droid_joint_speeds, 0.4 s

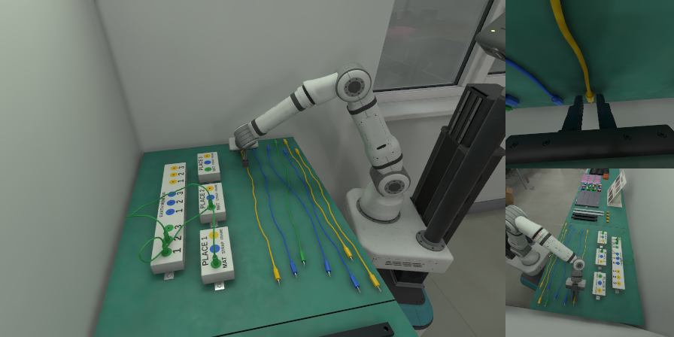R joints -1 25 102 -60 56 -69, 627 -153 820, 20 -71 -67, 96 28 -1, 20. Torso joints 247. Base. Camera 471 822 1424, 9 -81 -59, -99 -10 -1

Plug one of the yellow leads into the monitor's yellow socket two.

[0.00, 0.01, 0.01, -0.01, -0.01, 0.05, 0.82, 0.000, 0.000, 0.000, 0.000]
